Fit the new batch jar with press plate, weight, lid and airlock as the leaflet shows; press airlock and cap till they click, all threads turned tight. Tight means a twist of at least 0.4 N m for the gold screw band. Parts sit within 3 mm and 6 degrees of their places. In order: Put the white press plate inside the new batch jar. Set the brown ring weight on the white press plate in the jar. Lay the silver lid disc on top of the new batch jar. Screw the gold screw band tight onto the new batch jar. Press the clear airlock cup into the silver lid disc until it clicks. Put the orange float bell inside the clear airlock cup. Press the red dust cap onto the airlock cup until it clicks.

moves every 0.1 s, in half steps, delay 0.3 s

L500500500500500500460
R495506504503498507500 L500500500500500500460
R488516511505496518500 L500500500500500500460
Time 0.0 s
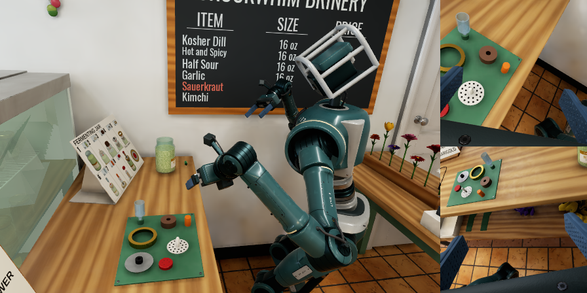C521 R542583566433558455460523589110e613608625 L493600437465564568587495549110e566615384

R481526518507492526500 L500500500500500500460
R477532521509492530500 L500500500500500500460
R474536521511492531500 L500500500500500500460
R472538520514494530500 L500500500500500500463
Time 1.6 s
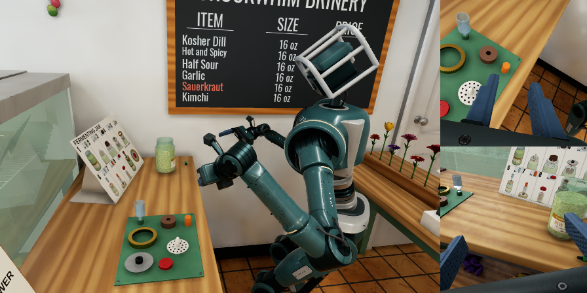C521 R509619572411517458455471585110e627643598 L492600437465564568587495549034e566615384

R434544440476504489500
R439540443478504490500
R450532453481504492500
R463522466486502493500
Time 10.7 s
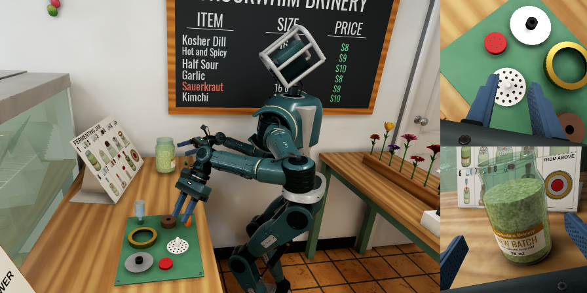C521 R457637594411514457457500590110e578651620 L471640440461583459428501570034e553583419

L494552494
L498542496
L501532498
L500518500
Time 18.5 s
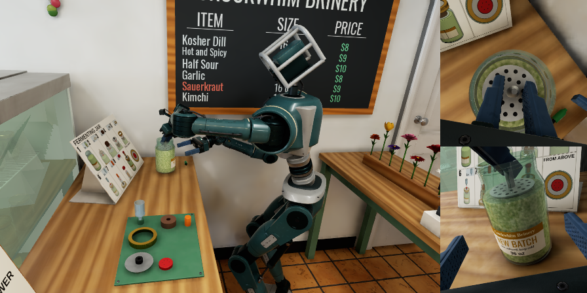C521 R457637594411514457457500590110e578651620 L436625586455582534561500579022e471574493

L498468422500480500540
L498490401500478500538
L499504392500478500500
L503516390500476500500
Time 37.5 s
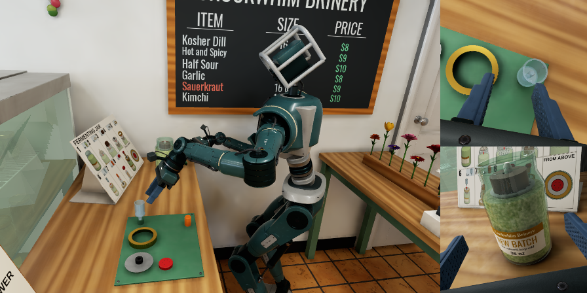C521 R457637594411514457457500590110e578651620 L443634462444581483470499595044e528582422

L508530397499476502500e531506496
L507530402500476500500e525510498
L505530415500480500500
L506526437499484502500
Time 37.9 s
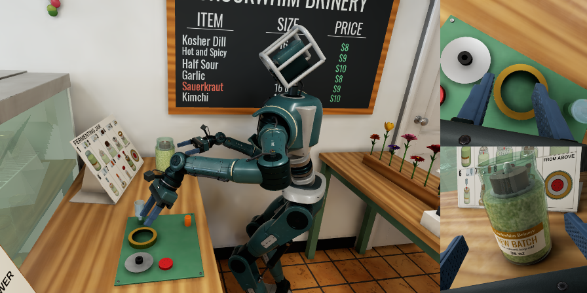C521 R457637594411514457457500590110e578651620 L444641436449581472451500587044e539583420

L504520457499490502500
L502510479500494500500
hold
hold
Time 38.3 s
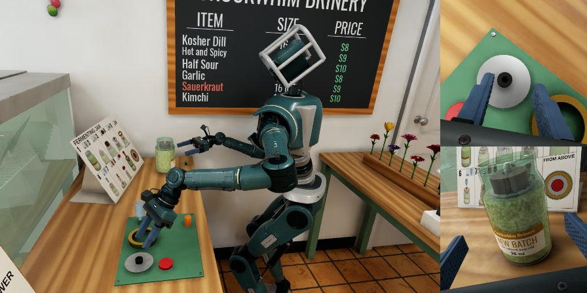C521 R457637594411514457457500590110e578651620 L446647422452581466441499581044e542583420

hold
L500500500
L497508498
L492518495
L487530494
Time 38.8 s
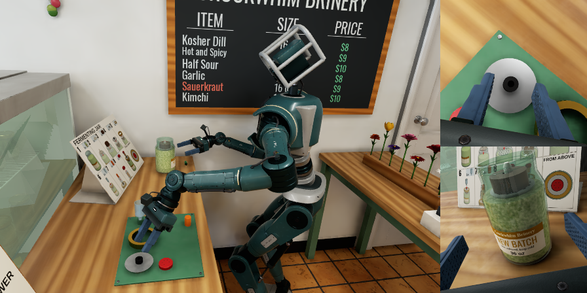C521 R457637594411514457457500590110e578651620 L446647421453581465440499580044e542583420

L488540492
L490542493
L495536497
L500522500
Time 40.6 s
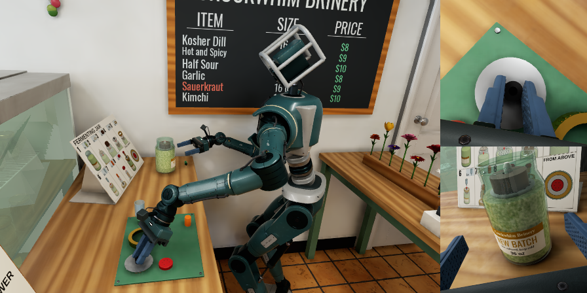C521 R457637594411514457457500590110e578651620 L443659419453581465440499580020e535583421

L497434555500520500500
L498436575500522500500
L500442588500522500500
L500450595500524500500
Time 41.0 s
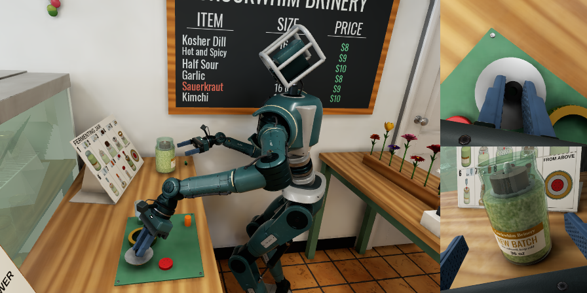C521 R457637594411514457457500590110e578651620 L443651422451581468445499583020e538583420

L499456600500524500500
L498458602500524500500e471500505
L498462602500524500500e464506507
L499464604500524500500
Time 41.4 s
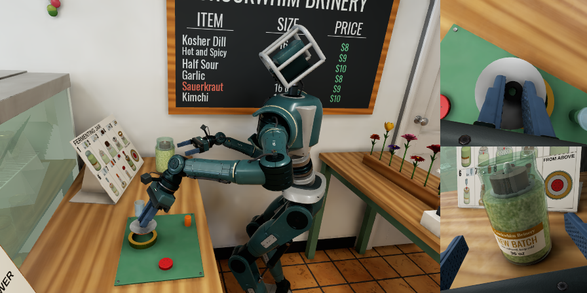C521 R457637594411514457457500590110e578651620 L442637443446581478462500593020e537582420

L500466605500524500500
L501470604500524500500
L501472604501524498500
L499472604501524498500
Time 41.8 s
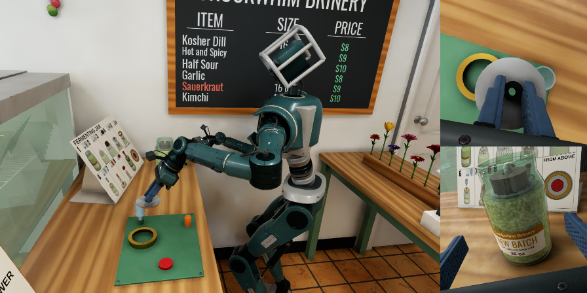C521 R457637594411514457457500590110e578651620 L442630463442581486477500597020e530582422

L499472607502524501500
L501474608502524501500
L502476606500524500500
L502478606500524500500
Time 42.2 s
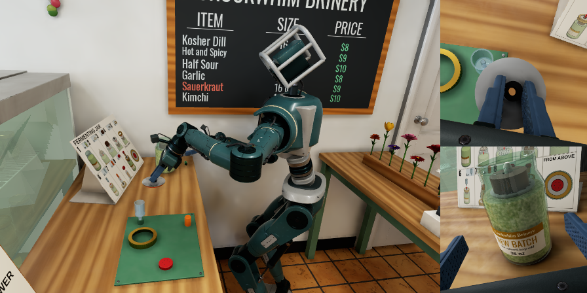C521 R457637594411514457457500590110e578651620 L442623486442581497495500600020e517580426

L501478608500524500500e431476558
L502480606500524500500
L502480606502524501500
L502484606502524501500
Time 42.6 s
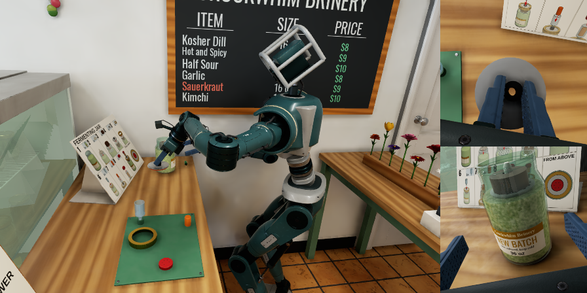C521 R457637594411514457457500590110e578651620 L442617513442581509515500599020e497575439

L501486608500524500500
L502488609500524500500e452480576
L502488609503524499500e460480576
L502490609503524499500
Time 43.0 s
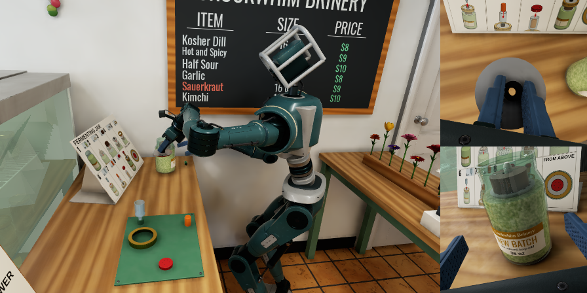C521 R457637594411514457457500590110e578651620 L442613533444581518531500595020e488572450

L502496609500524500500
L504502603500522500500
L503506593502520501500
L502510570502516501500
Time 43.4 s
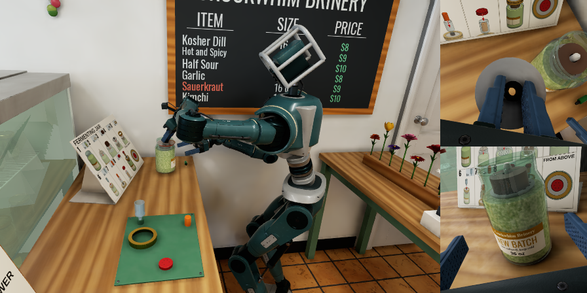C521 R457637594411514457457500590110e578651620 L443611557448581528547500588020e478568467

L501510546502512501500
L500506522
L499502504
hold
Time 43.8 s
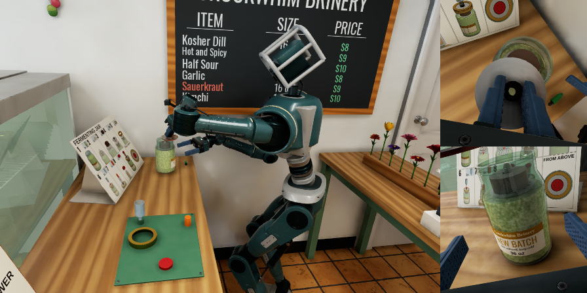C521 R457637594411514457457500590110e578651620 L443612577453581535560500580020e473569483

hold
L500500500
hold
L494500506e500492507
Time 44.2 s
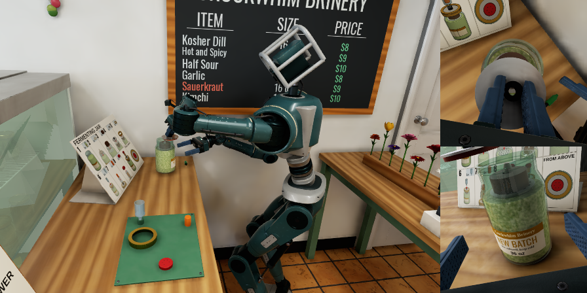C521 R457637594411514457457500590110e578651620 L443613580454581537562500579020e473569485

L481500514
L475502520
L478506519
L482506517
L485508512
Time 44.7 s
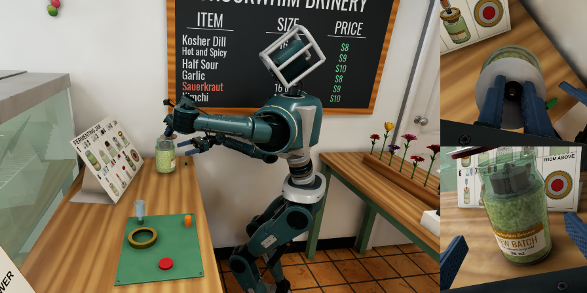C521 R457637594411514457457500590110e578651620 L440613582454581537562500579020e473568486

L489510510
L494510506
L496512502
L497514501
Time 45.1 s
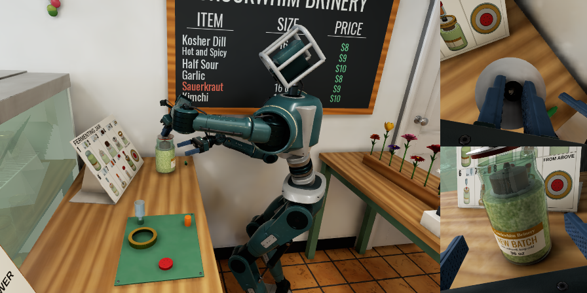C521 R457637594411514457457500590110e578651620 L437615585454581537562500579020e472569490

L500512500
L500510500
hold
L500502500
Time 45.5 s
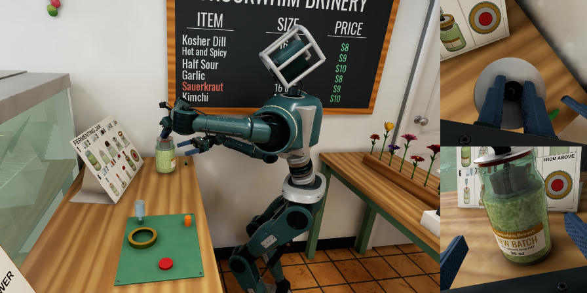C521 R457637594411514457457500590110e578651620 L436618586454581537562500579020e472571491

hold
hold
L500502500500500500514
hold
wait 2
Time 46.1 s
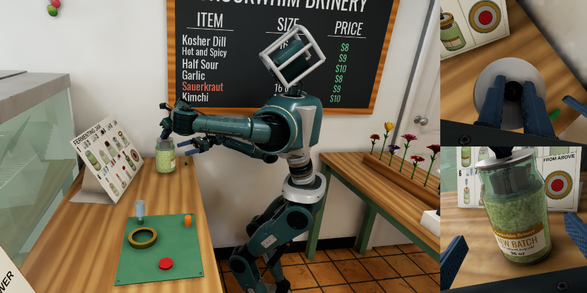C521 R457637594411514457457500590110e578651620 L436619586453581536562500579020e472571491

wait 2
L499486497
L500474493498500499540
L501474469494498498540
L498482444492494497540
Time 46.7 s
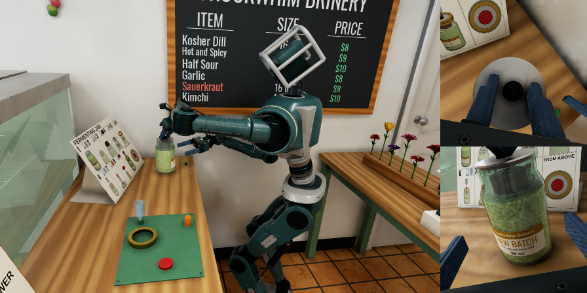C521 R457637594411514457457500590110e578651620 L436619586454581536562500579034e472572491

L499488418489492495540
L500492402487492494540e514484435
L503496394486492493540
L502500391486492493534
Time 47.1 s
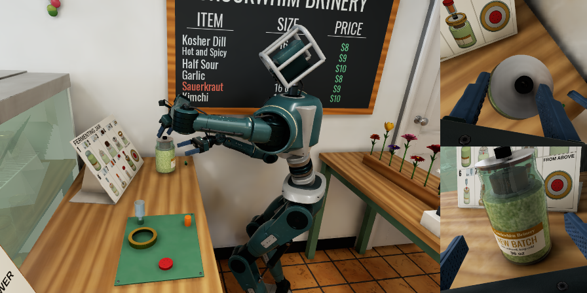C521 R457637594411514457457500590110e578651620 L436614577454583532559502580062e473569483

L500504390487492491500
L500506390488492490500
L503506390488492490500
L502508391489492491500
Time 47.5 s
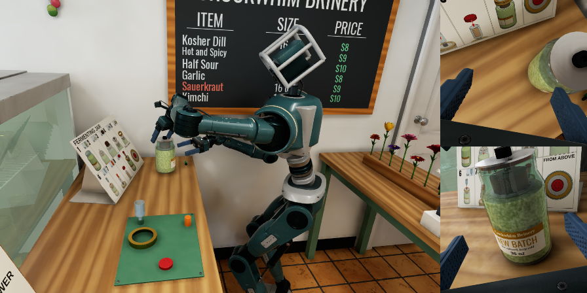C521 R457637594411514457457500590110e578651620 L436613557456587522555507583094e476567471

L501510393489492491500
L501512393490492489500
L504514392492492487500e543506445
L505516393492492487500
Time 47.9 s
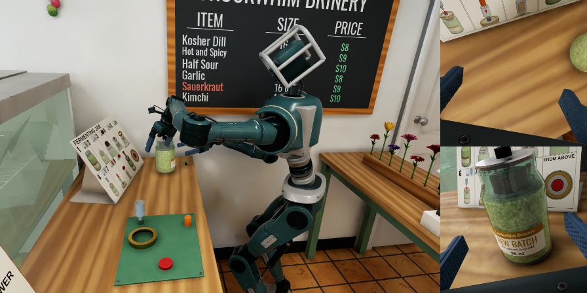C521 R457637594411514457457500590110e578651620 L437614533462592512551510586110e484569456

L504516395493492488500
L501520396494492487500
L503522394494492487500
L503522397494492487500
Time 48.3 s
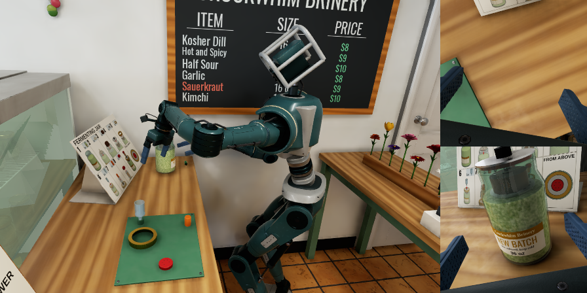C521 R457637594411514457457500590110e578651620 L438617509469595504547511588110e493572443

L503526397496494488500
L502530398499494487500
L504534400499492487500
L503540404499492487500
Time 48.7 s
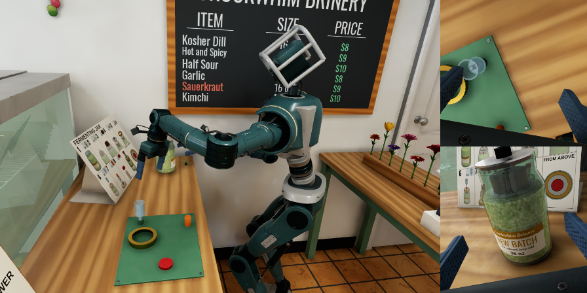C521 R457637594411514457457500590110e578651620 L439622486479598499543510590110e503576434

L504548407500494488500
L503554411502494487500
L502562427502494487500
L502568446502494489500
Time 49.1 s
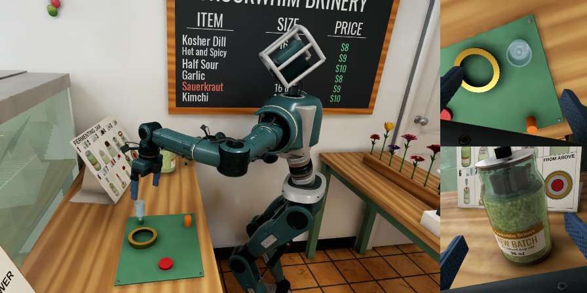C521 R457637594411514457457500590110e578651620 L440631462490599498538506592110e513579428

L502560468502496494500
L503542485502496497500
L502522497
hold
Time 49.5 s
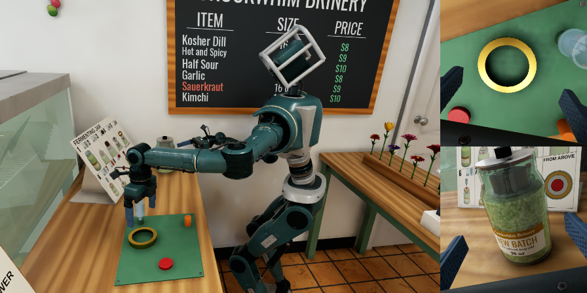C521 R457637594411514457457500590110e578651620 L440645447499600500535501594110e513580428

hold
hold
R488512497 L500514500
R477526492 L500530500
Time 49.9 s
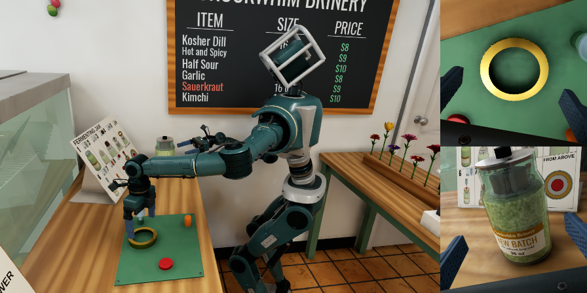C521 R457637594411514457457500590110e578651620 L441649447500600501534499594110e512580428

R466538487 L499542502
R458542484 L501546503
R450534482499500502500 L502542501
R449522479 L500532500500500500460
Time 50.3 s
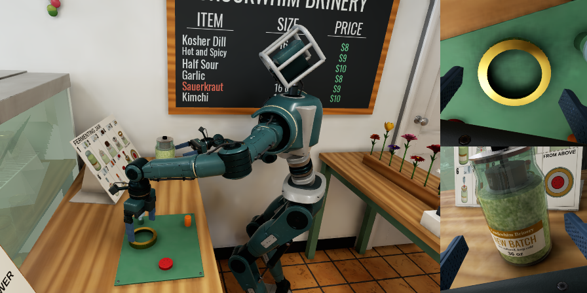C521 R452642592411514457457500590110e575650619 L441654447500600501534500594110e511580429

R449512476 L500518500500500500460
R449508476 L500506500500500500460
R458504480 L500500500500500500460
R469504485 L499498502500500500460
